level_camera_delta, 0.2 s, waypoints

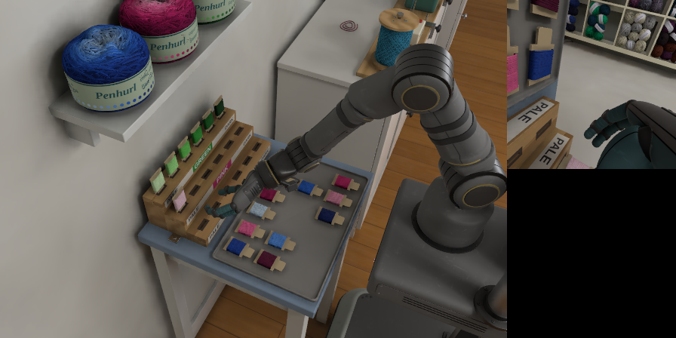R -80 823 657, -80 51 32, -38 -1 -93, 42, tips 13 12 104, 18 67 106, 3 67 105. Base. Camera 922, 0 74 68, 100 0 0

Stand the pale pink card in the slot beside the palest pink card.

R557505511491498478501t500500500i500500500m500499500 B500500500
